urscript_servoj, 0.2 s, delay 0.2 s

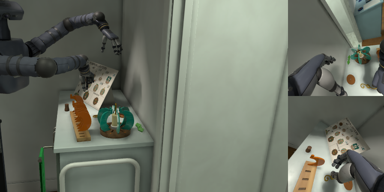R joints 92 8 -93 90 102 -49 -18, 442 165 1136, 1 5 -100, -9 99 5, 13, tips 15 33 124, 24 60 126, 7 61 125, -10 40 66, -21 39 59. L joints 136 47 -117 89 115 -62 8, 580 220 1361, 1 0 -100, -87 50 -1, 96, tips 15 12 123, 21 -106 124, 4 -106 125, -13 -107 122, -28 -104 102. Torso joints 829. Base. Camera 961 -1422 1592, -9 95 -28, 99 11 5
servoj([1.6031, 0.1387, -1.6184, 1.5667, 1.7833, -0.8511, -0.3099]) # right
rq_move(222) # right
set_thumb([0.015, 0.033, 0.124]) # right
set_index([0.024, 0.060, 0.126]) # right
set_middle([0.007, 0.061, 0.125]) # right
set_ring([-0.010, 0.040, 0.066]) # right
set_little([-0.021, 0.039, 0.059]) # right
servoj([2.3794, 0.8194, -2.0459, 1.5495, 2.0070, -1.0896, 0.1323]) # left
rq_move(0) # left
set_thumb([0.015, 0.012, 0.123]) # left
set_index([0.021, -0.106, 0.124]) # left
set_middle([0.004, -0.106, 0.125]) # left
set_ring([-0.013, -0.107, 0.122]) # left
set_little([-0.028, -0.104, 0.102]) # left
set_torso([0.829])
set_base([0.000, 0.000, 0.0000])

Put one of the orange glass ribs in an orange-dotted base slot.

servoj([1.5086, 0.0106, -1.5680, 1.4822, 1.9162, -0.9857, -0.6752]) # right
rq_move(220) # right
set_middle([0.007, 0.060, 0.125]) # right
set_ring([-0.010, 0.040, 0.065]) # right
set_little([-0.021, 0.039, 0.060]) # right
servoj([2.3794, 0.8151, -2.0452, 1.5466, 2.0079, -1.0905, 0.1333]) # left
set_base([0.000, 0.000, -0.0005])
